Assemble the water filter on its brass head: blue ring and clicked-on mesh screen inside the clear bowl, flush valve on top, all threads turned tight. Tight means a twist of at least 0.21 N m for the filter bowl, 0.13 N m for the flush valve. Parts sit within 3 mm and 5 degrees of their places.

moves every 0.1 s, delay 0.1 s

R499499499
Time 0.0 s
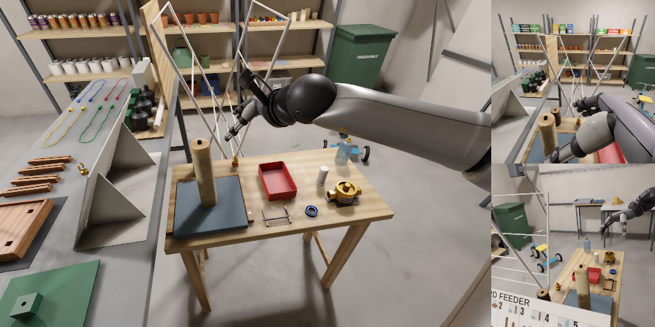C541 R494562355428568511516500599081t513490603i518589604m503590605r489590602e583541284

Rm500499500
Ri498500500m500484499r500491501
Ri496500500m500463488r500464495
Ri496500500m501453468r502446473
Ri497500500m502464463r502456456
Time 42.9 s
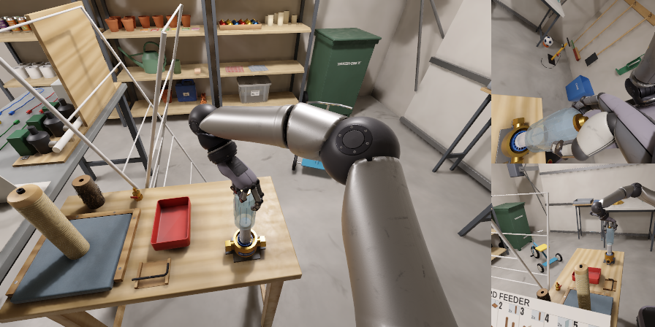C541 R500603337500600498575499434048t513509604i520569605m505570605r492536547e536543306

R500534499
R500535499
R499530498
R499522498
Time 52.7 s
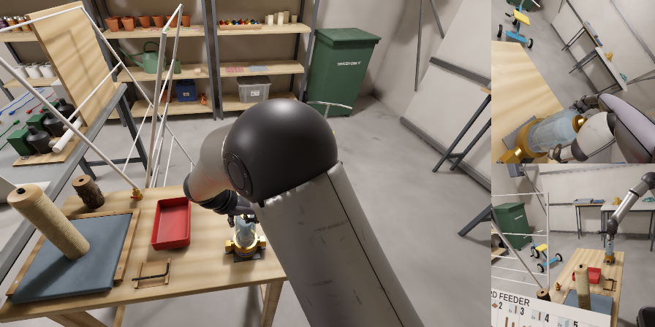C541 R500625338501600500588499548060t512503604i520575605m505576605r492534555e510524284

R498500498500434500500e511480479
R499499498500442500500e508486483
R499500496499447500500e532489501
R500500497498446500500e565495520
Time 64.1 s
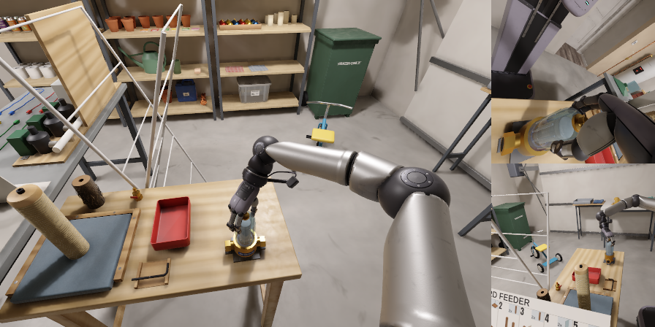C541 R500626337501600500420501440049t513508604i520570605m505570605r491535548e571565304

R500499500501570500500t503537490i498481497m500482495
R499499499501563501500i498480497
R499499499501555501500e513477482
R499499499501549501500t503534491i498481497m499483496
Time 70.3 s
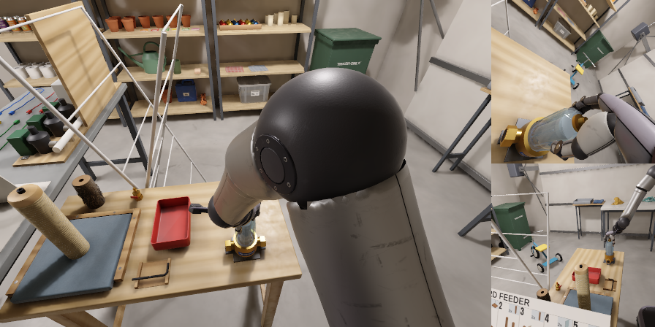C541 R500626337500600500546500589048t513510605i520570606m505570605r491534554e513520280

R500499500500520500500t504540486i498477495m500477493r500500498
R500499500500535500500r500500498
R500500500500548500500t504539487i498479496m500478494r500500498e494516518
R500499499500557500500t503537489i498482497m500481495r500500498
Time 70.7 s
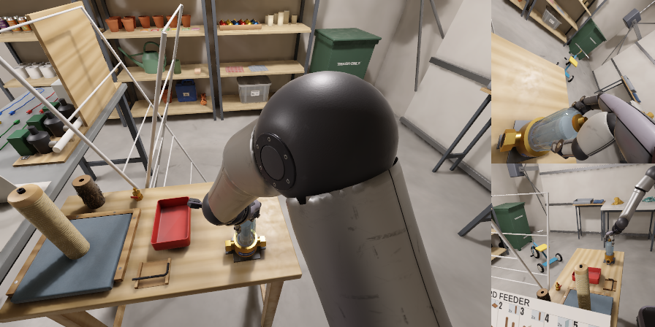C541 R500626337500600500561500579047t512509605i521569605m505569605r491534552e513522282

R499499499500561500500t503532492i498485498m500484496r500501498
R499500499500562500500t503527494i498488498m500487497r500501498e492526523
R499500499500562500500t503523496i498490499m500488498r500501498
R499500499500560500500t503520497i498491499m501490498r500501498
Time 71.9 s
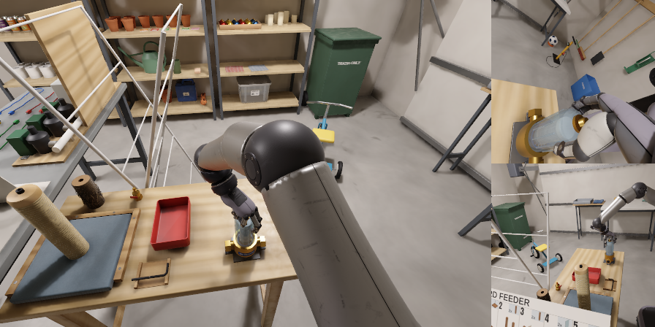C541 R500626337501600500575500433047t508509604i521569605m506570605r491536547e511540299

R498499498500526500500t510531493i498485498m499483496e488506498
R498499498500520500500t511528494i497487498m499485497
Rt512525495i497489498m499486497
Rt514523497i496490499m498488498
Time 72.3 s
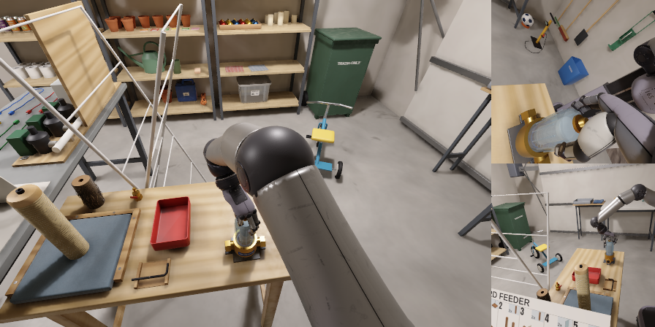C541 R500626337501600499554499416047t506510604i522568605m507570605r491536547e508542299

Rt515521497
Rt516521497
Rt516523496
Rt508511500i498494500m499494499
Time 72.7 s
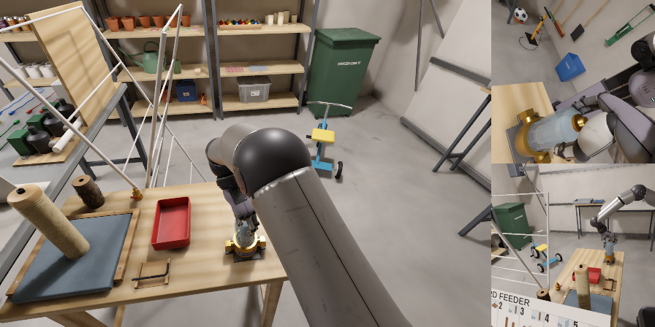C541 R500626337500600499551499414048t508509604i521569605m506570605r491536547e508543299

Rt499500500i500499500m501500500
Rt499499500i500501500m500502500
Rt500498500i500503500m500503500
Rt501497500i500504500m500504500
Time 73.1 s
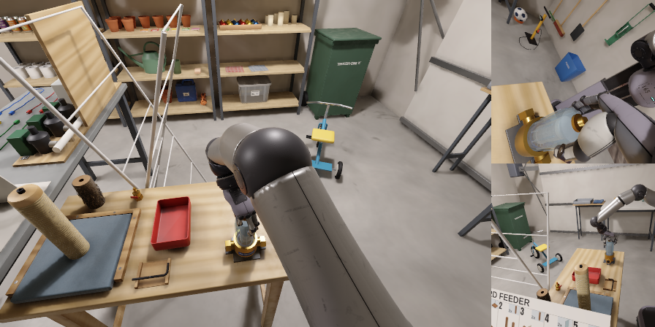C541 R500626337500600500550500414051t506507604i521571606m506572605r491536547e508543299

Rt502492500i500507500m500506500r500499502
Rt504494500i499504500m500504500r500499504
Rt504497500i499501500m499501500r500499504
Rt504501500m499499500r500499505
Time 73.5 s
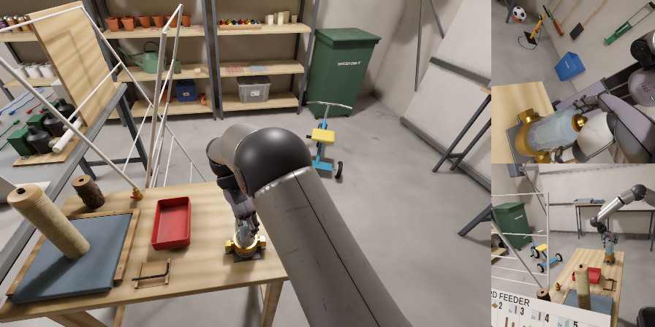C541 R500626337500600500550500413063t510501604i520577606m506577605r491535550e508543299

Rr500499504
Rr500499504
Rt501501500
R499496499501499500500
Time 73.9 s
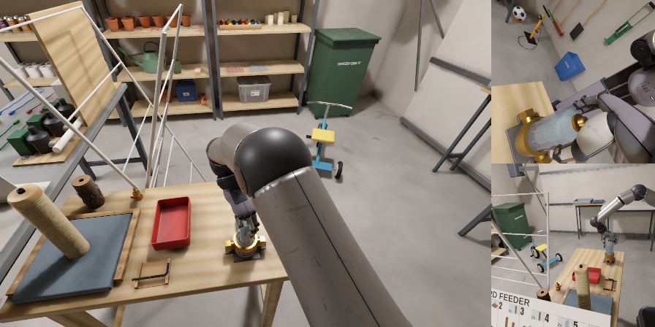C541 R500626337500600500550500413061t512503604i520576606m505576605r491534555e508543299

R499491499501498500500
R499481499500495500500
R500468499500491500500
R495464501500480500500
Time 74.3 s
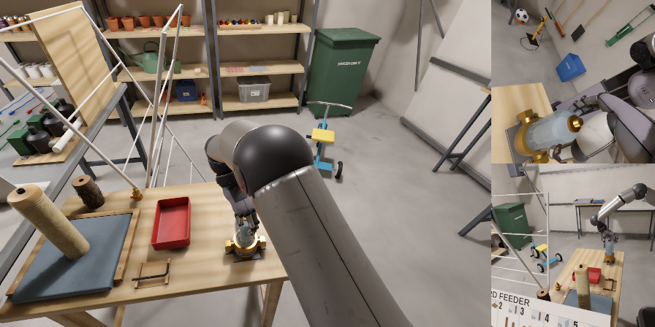C541 R500623337500600500552500415060t513503604i520576606m505576605r491534555e508541298

R488467504500463500500
R480478507500448499500e485489481
R475489510500439499500e489490484
R473498511500435499500e497490489
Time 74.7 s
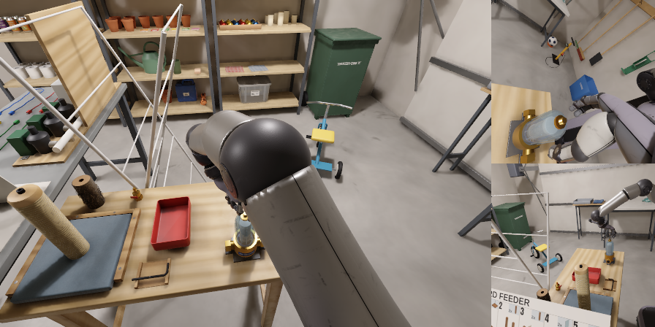C541 R495613339500600500587500451060t513503604i520576606m505576605r491534555e504535291

R473503511500434500500e505489494
R473507511500434500500e508488495
R472509511500434500500e507488493
R472511511501434500500e506488492
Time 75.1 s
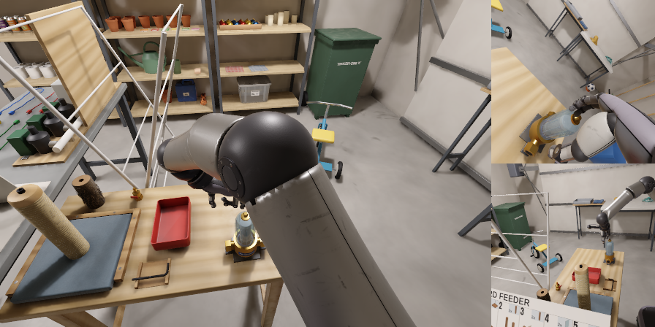C541 R488615343500600500599500514060t513503604i520576606m505576605r491534555e505533290

R471512511501434500500
R472513511500434501500
R473513511500434500500e512492500
R473514511500434500500e516495505
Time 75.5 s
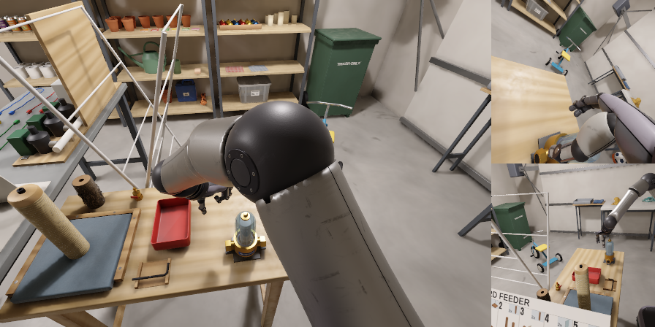C541 R477619347501600500556500583060t513503604i520576606m505576605r491534555e508528287

R473515511500434500500e518500511
R473516511500434501500e518505514
R474516511499434501500e521511521
R476515510499438501500e528518529
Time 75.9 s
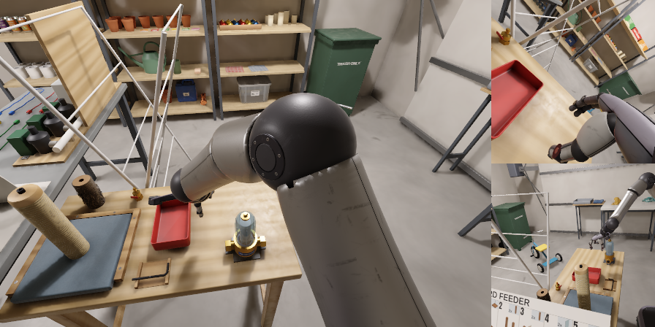C541 R469623351501600500493500600060t513503604i520576606m505576605r491534555e512529290

R478513509500445501500e539528538
R480512509500451501500e551542544
R482511510501455501500e557558546
R484510511501456501500
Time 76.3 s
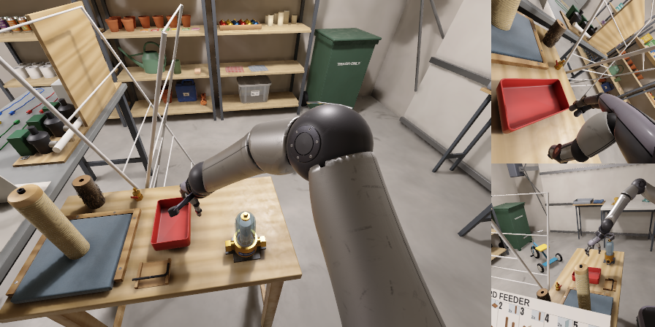C541 R460629353501600500431501572060t513503604i520576606m505576605r491534555e528541304

R486510511500457501500
R489509510500463501500
R492508507500469501500
R495505503500480501500
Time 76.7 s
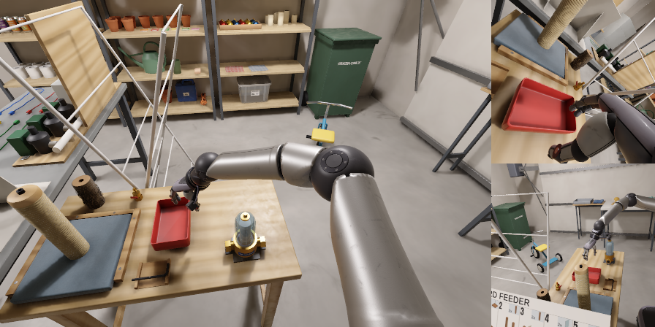C541 R456632356500600500407500536060t513503604i520576606m505576605r491534555e537563313

hold
hold
R499500499
R499500499500499500500
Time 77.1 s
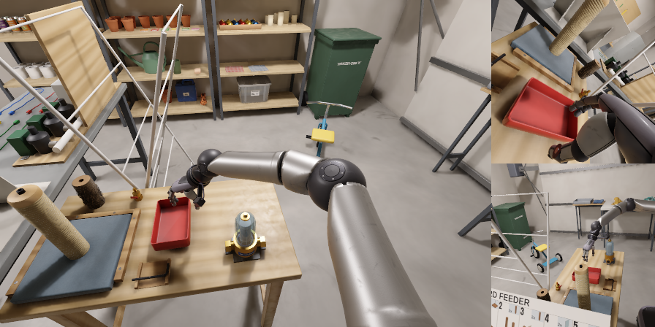C541 R455632357500600500404500528060t513503604i520576606m505576605r491534555e537567314

hold
hold
hold
B501501500
B507507500
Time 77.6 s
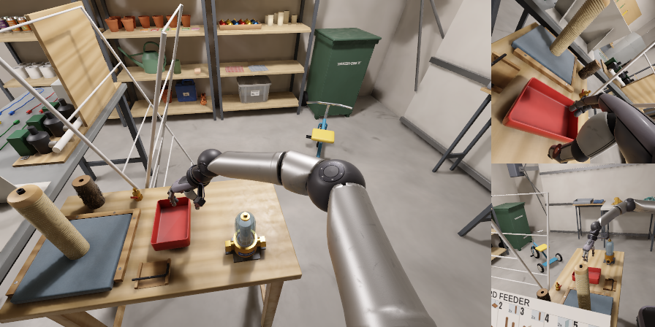C541 R455633357500600500404500527060t513503604i520576606m505576605r491534555e537567314

B516516500
B525526500
B533535500
B539541500
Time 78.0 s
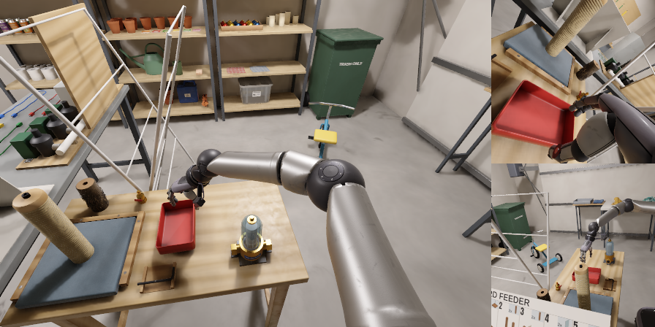C541 R454632357499600500404500527060t513503604i520576606m505576605r491534555e534567315

B543545499
B545546499
B545546500
B542544500
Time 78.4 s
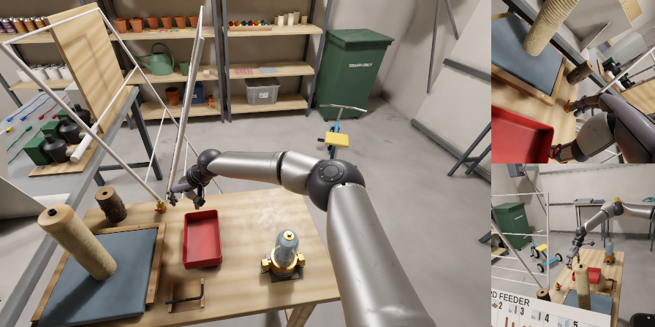C541 R455633357500600500404500527060t513503604i520576606m505576605r491534555e537567314

B537539500
B531532500
B524524500
B515515499
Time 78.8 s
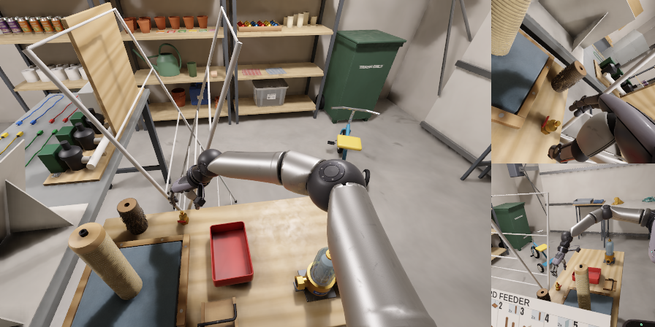C541 R456633357500600500404500527060t513503604i520576606m505576605r491534555e537567314

hold
hold
hold
hold
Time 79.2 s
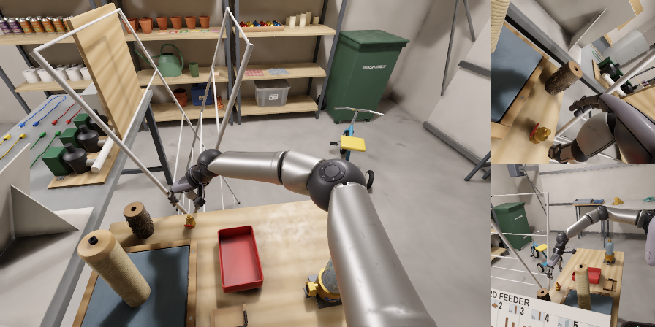C541 R455632357500600500404500527060t513503604i520576606m505576605r491534555e537567314

hold
hold
hold
R500502499t500503501m500498500
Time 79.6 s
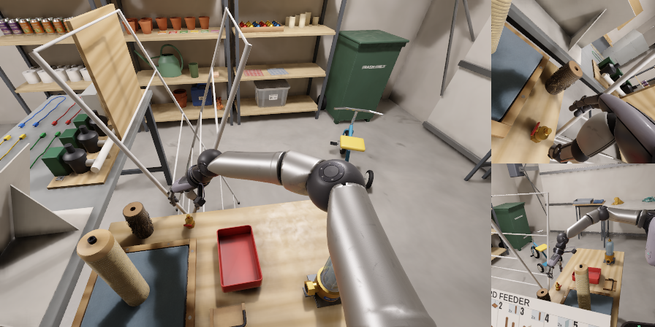C541 R455633357500600500404500527060t513503604i520576606m505576605r491534555e538567314

R499507499t500506500i500496500m500495500
R498515500
R497523500m500495500
R497529501500499500500t500503500i500496500m500496500
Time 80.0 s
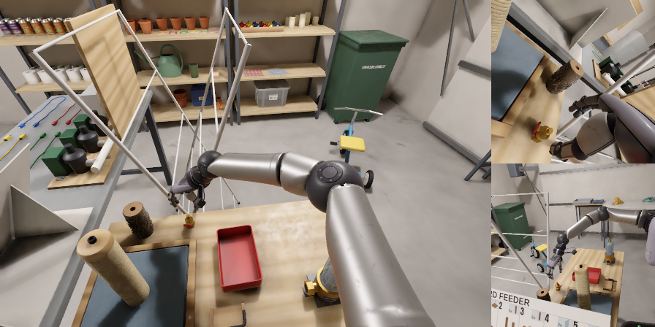C541 R455635357500600500404500527052t513508604i520573606m505572606r491534555e537568314

R497532501i500496500
R497532500t500501500i500501500m500499500
R498530499t500502500i500501500m500499500r500500499
R499526499t500499500i500500499r501500500
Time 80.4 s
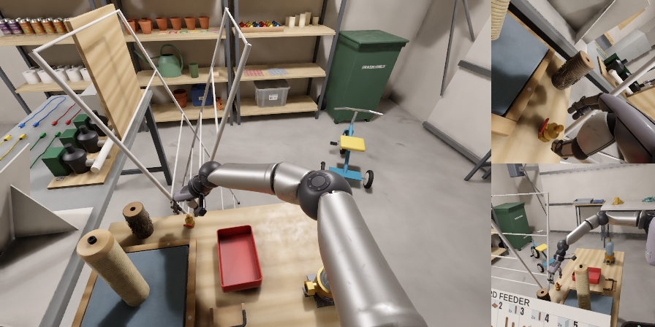C541 R454645358500600499403500526046t513510604i520569606m505569606r491534555e534575314

R500523500t500501500i500498500
R499518499m500499500r500500499
R499512499i500498500r499500500
R499506499
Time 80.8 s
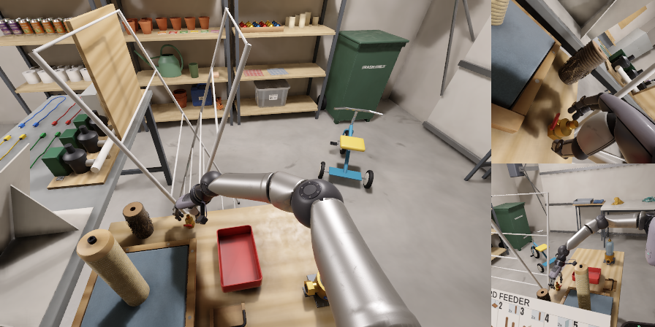C541 R454653358500600499403500526045t513511604i520569605m505568606r492534555e532580314

Rr500500501
hold
hold
Rt500504500i500496500m500495500
Rt500512500i500488500m500487500
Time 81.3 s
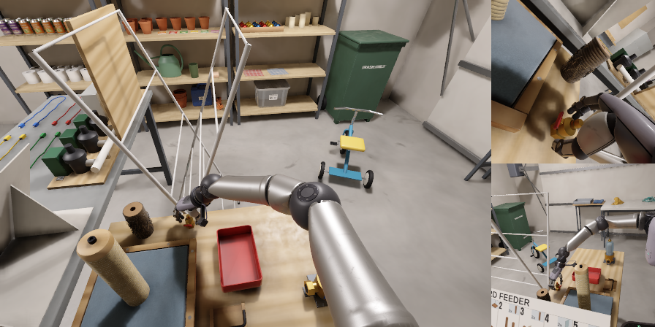C541 R454655358500600500403500526043t513511604i520568605m505567606r492534556e532581314

Ri500488500
Rt500511500i500489500m500494499
Rt500503500i500495500m500495499
Rt500505498i499498499m500495498
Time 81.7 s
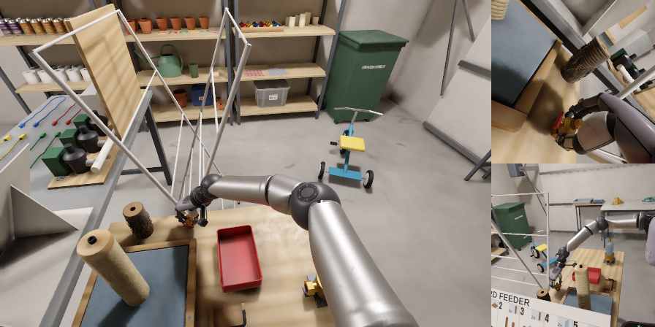C541 R454655358500600500403500526022t513521605i520556605m505556606r492534556e532581314

Rt502520493i498491497m500488496r500500498
Rt504534484i498484494m499483492
R500498499t504536482i498482493m499482491r500500497
R500495499t504536482i497481493m499481491
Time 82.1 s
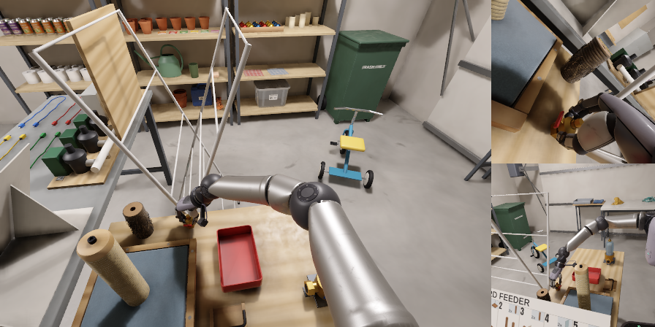C541 R454655358500600500403500526019t513523604i520554605m505554605r492534554e532581314

R500489498r500500498
R500479496500497500500t503533484r500500498
R500470491500492500500t503531486i498483493m500483492r500500498
R500465476500478500500t502528488i499484494m501485493r500500498e516490501
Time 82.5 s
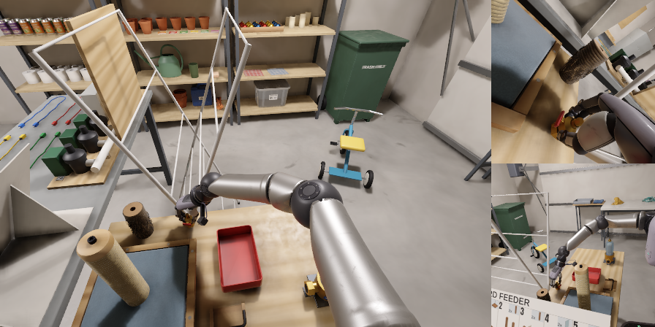C541 R454652357500600500403500526018t513524604i519555605m504554605r492534552e532579314

R501465461500464500500t502526490i499486495m501486494r500500498e517496500
R506466455500451500500t501524491i498487496m501487495r500501498
R512467457500445500500t501522492i498489496m500488495r500501498
R517469464500442500500t501521492m500489495
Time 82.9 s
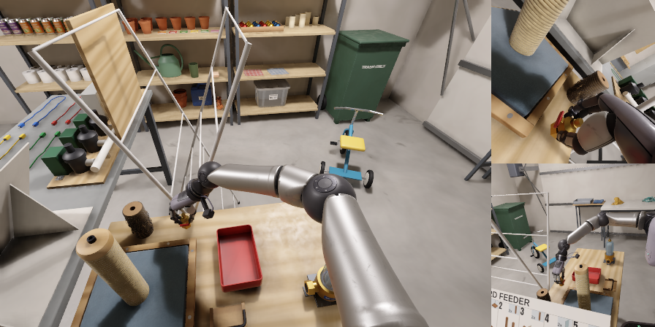C541 R455640346500600500401500486018t513523604i520554605m505554605r492534549e538576314

R521470470500441501500t501520494i498490497r500501499
R523470475499440501500t501519494m500490496r500501499e486498500
R525469478499440500500t501521493m500489496e481495500
R526470481499440500500r500501499e479492499
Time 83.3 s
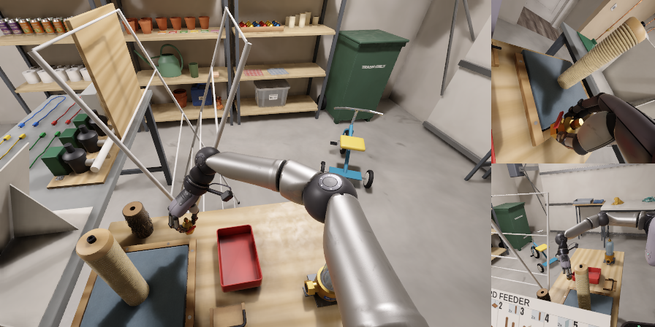C541 R462630337500600500430500428019t513522604i520554605m505554605r492535547e535575314

R528470484500440500500t501523492m499489495e481490499
R530470488500441500500i499489497m499488495
R532470491500441499500e486477497
R535469496500441499500i498489496e489464495
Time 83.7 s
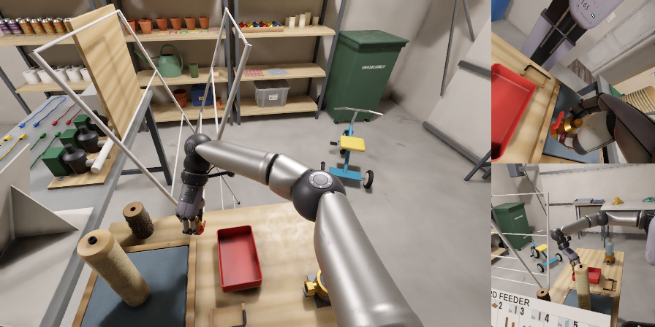C541 R470623333499600500481500402019t513523604i520554605m505554606r492536547e531573314

R537470500500441499500e491454493
R540470507500443499500t502522492i498490496e498449489
R540472511500446499500e503457490
R535477513500457499500e507470493
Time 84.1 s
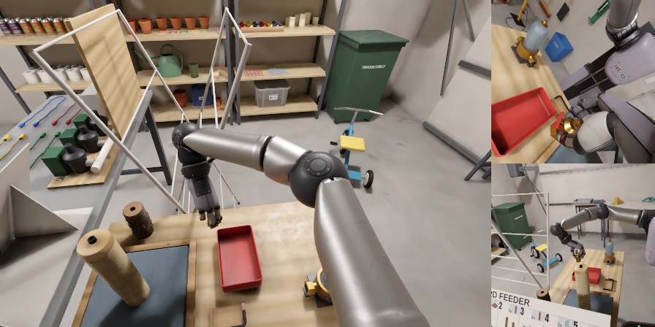C541 R481613333499600501545501411019t512523604i520554605m505554606r492536547e529560312

R527484511499469499500t503524491i498489496m499487494e508482495
R516490507500482499500e506491498
R507495503500491499500e502496499
R502497501t502525490i498488496
